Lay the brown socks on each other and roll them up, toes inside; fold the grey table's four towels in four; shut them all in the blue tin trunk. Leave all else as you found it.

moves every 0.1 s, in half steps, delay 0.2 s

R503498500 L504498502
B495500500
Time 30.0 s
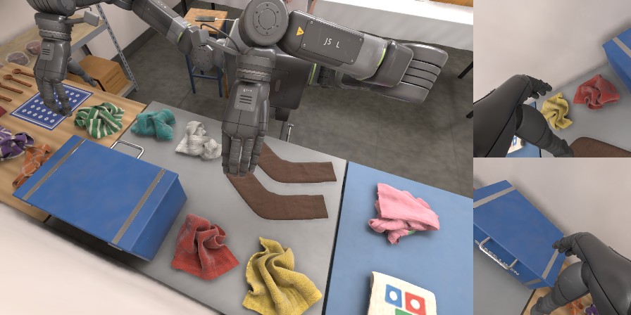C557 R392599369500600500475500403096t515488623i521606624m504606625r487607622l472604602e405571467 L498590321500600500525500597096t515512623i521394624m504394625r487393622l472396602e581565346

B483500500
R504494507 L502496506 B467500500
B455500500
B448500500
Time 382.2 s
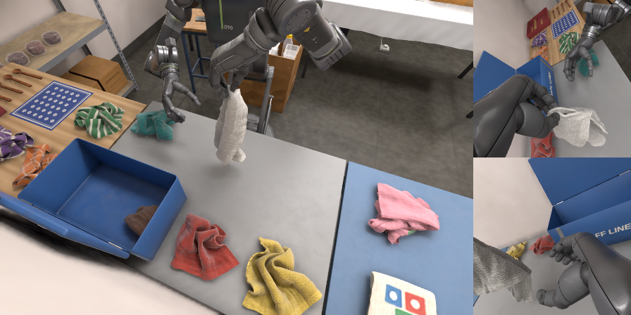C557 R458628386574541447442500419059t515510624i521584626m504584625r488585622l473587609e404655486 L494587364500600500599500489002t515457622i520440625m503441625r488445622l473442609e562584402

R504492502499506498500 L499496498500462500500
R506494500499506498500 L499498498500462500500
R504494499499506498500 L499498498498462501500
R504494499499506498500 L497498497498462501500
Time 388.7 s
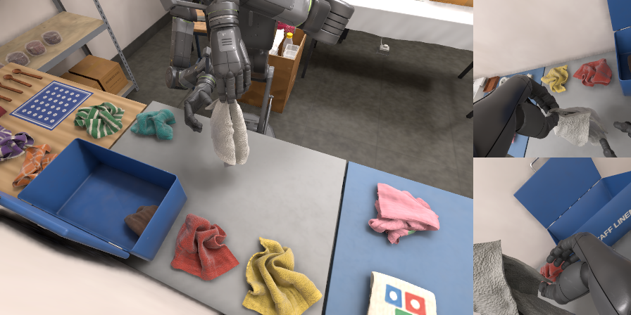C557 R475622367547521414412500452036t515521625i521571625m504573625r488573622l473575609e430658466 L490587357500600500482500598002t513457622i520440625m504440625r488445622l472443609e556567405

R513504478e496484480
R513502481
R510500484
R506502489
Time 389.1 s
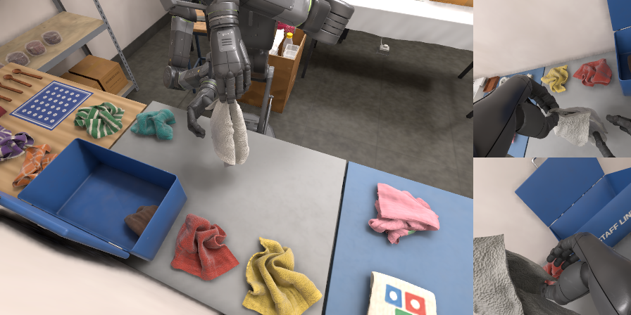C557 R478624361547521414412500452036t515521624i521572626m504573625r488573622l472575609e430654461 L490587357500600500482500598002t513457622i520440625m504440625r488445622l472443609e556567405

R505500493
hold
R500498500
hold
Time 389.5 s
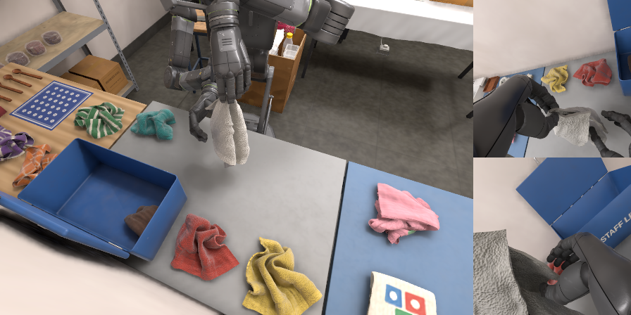C557 R479624359547521414412500452036t515521624i521572626m504573625r488573622l472575609e431654460 L490587357500600500482500598002t513457622i520440625m504440625r488445622l472443609e556567405

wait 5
R498498504
hold
hold
hold
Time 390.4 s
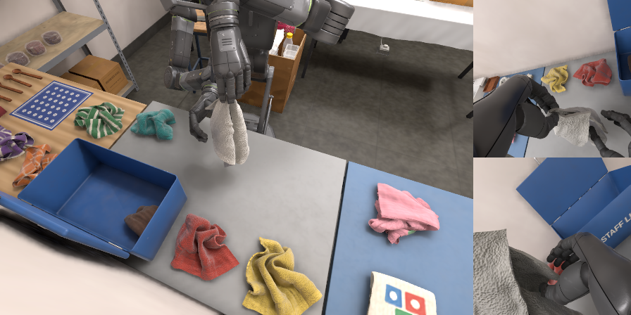C557 R479624359547521414412500452036t515521624i521572626m504573625r488573622l472575609e431654461 L490587357500600500482500598002t513457622i520440625m504440625r488445622l472443609e556567405

Rt500503500i500496500m500497500r500496500l500497500
Rt500505500i500494500m500495500r500494500l500495500
Rt500505500i500494500m500495500r500494500l500495500
Rt500505500i500494500m500495500r500494500l500495500
Rt500504500i500494500m500495500r500494500l500495500
Rt500504500i500494500m500495500r500494499l500495500
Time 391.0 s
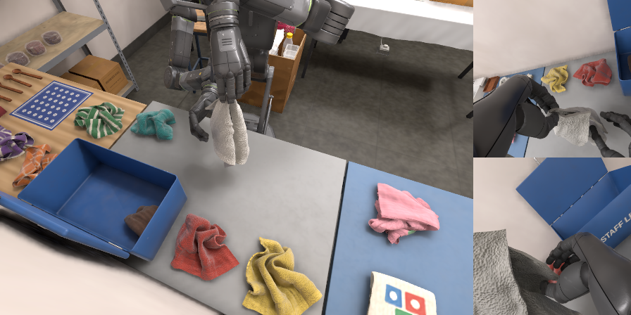C557 R479624359547521414412500452027t515525624i521567626m504568625r488568622l472571609e431654461 L490587357500600500482500598002t513457622i520440625m504440625r488445622l472443609e556567405

Rt500504500i500494500m500495500r500494499l500495500
Rt500504500i500494500m500495500r500494500l500495500
Rt500505500i500493500m500495500l500495500
Rt500505500i500493500m500495500r500495500l500495500
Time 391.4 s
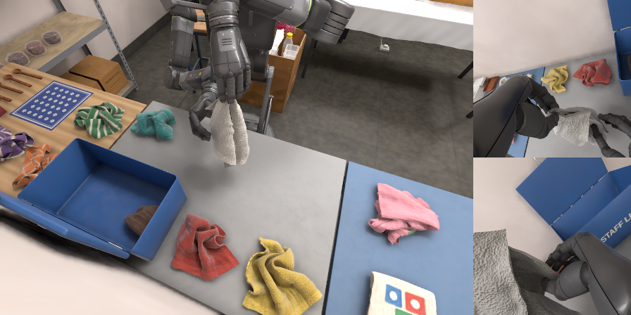C557 R479624359547521414412500452014t515531624i521559626m504561625r488559621l472563609e431654461 L490587357500600500482500598002t513457622i520440625m504440625r488445622l472443609e556567405

Rt499505500i500493499m500495500r500495500l500495500
Rt499505500i500493498m500495500r500495500l500495500
Rt500506500m500495500r500495500l501495500
Rt500508499m500494499r500495500l501495500
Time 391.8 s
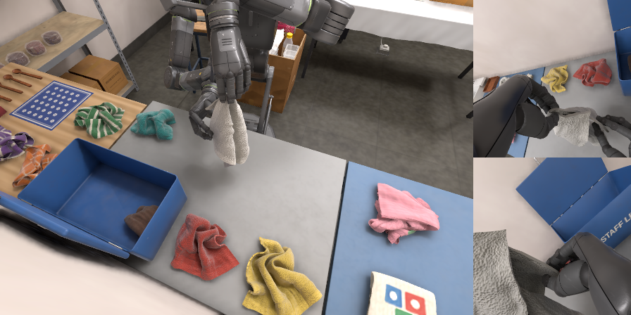C557 R479624359547521414412500452004t515535625i521552626m504555626r488554622l472558609e431654461 L490587357500600500482500598002t513457622i520440625m504440625r488445622l472443609e556567405

Rt500503499i499498499m500494499l500495500
Rt501510497i499494498m500498499l500496500
Rt502518494i498490496m501497498
Rt503526490i498486494m501495496
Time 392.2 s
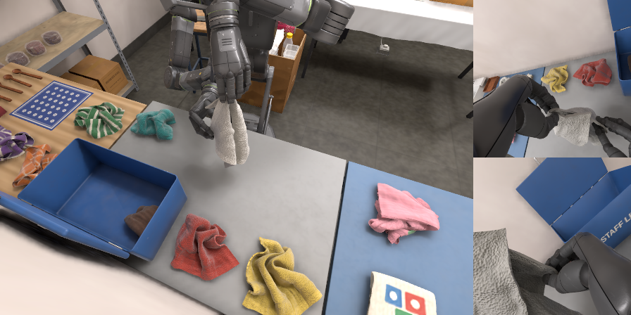C557 R479624359547521414412500452000t515536626i522552626m504550626r488548622l472551609e431654461 L490587357500600500482500598002t513457622i520440625m504440625r488445622l472443609e556567405

Rt503527489i498485494
hold
hold
hold
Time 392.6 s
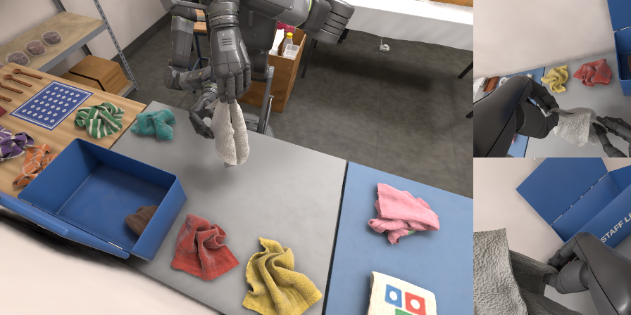C557 R479624359547521414412500452000t513538625i519552626m504551625r488547622l472549609e431654461 L490587357500600500482500598002t513457622i520440625m504440625r488445622l472443609e556567405

hold
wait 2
R498494501501498502500 L503498503500502500500
R497490503505496506500 L505498503500506500500
R493486504509492511500 L511500501500512500500
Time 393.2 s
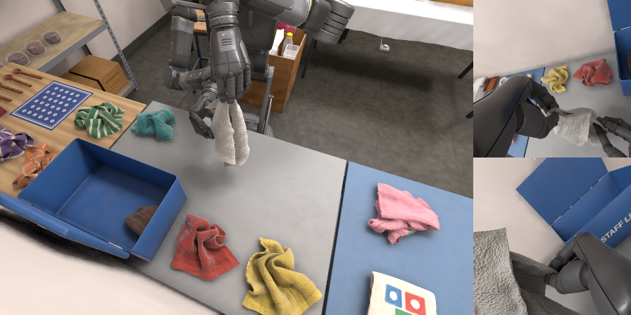C557 R479624359547521414412500452000t512537625i517552626m504551625r488547622l472549609e431654461 L490587357500600500482500598002t513457622i520440625m504440625r488445622l472443609e556567405

R491482502512488514500 L514502501500518500500
R489476502516486518500 L518502500500522500500
R487474503518484521500e458458470 L521502500498526501500
R487472503521482521500 L523502499500528500500
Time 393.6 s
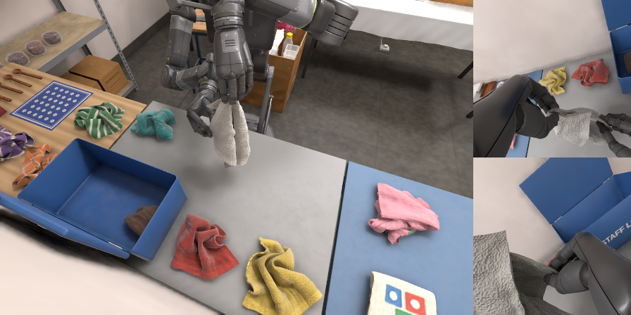C557 R478623359550528418415497448000t512537625i517552626m504551625r488547622l472549609e428651458 L492588357500600500489500599002t514457622i520440625m504440625r488445622l472443609e560568404

R487472503521482521500 L523504499500528500500
R487470503520482523500 L521502500500528500500
R487472503520484523500 L520504501500528500500
R487468503518484524500 L517504501500526500500
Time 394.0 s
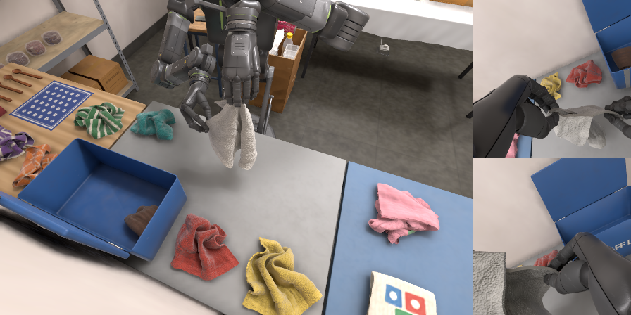C557 R476618360553547429422493437000t513537625i517551626m504551625r488547622l472549609e420643452 L496588357500600500508500600002t514457622i520440625m504440625r488445622l472443609e568571404

R487464503517484525500 L516506500500526500500e534508505
R487460503517484525500 L514508501500526500500e531508505
R489456502515486527500 L511508504500526500500t503487495e527518503
R489456502514486528500 L508510503500526500500e520520501
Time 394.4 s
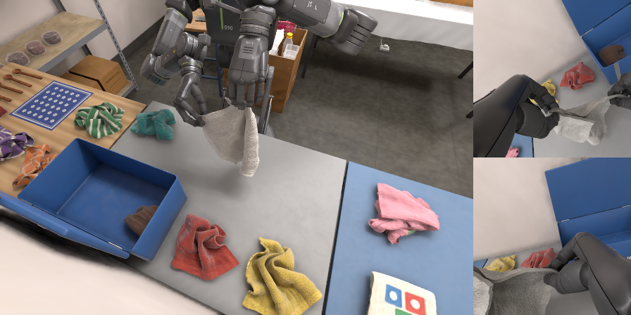C557 R473613361551564442432489428000t513537625i517551626m504551625r488547622l472549609e416632447 L500590356500600500527500596002t514457622i520440625m504440625r488445622l472443609e575574405

R490454501514486528500 L507510502500526500500
R489456502514486528500 L507510502498526501500
R491458502514486528500 L507512505498526501500
R491456502514486528500 L507512505500524500500i500510496
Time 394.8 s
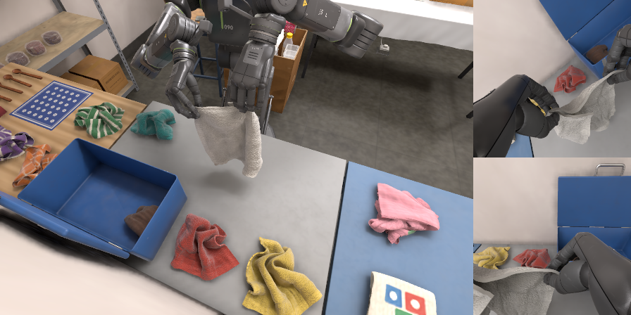C557 R470604361541580456443484419000t513537625i517551626m504551625r488547622l472549609e414617440 L502593356500600500546500589002t515457622i520440625m504440625r488445622l472443609e580578406

R493454501512486526500 L504510505500524500500
R494452502511488528500 L500512503498524501500
R498452501508490528500e507434483 L495514504497522503500
R503450500506490529500e505424488 L491516505495520504500
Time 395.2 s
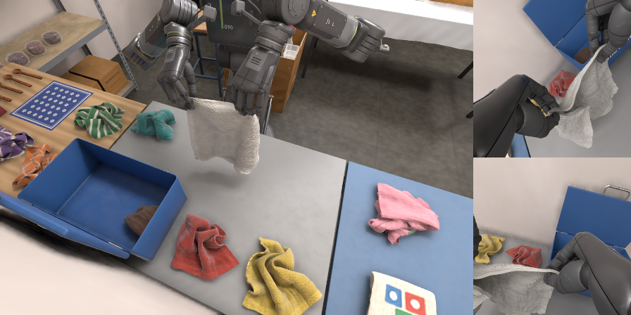C557 R468597361530589466454482413000t513537625i517551626m504551625r488547622l472549609e415607437 L503595357500600500560500580002t515457622i521440625m504440625r488445622l472443609e583581406

R504450499504490529500e506422492 L488516508497520505500
R506446500504490529500e506416498 L485514507497520505500
R504448502504490529500e510416499 L485520507495520504500
R503452500502492524500e508424503 L485518507495516504500
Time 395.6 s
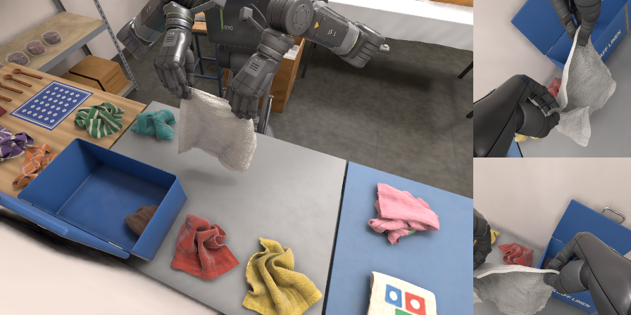C557 R468588361514595472464478409000t513537625i517551626m504551625r488547622l472549609e416593434 L502598357497600498571504570002t515457622i521440625m504440625r488445622l472443609e584585406

R501458502501494520500e510434505 L490514506497514503500
R500470503502496514500e507458505 L494512505498510501500
R498476501501496510500e505476503 L495508504498508501500
hold
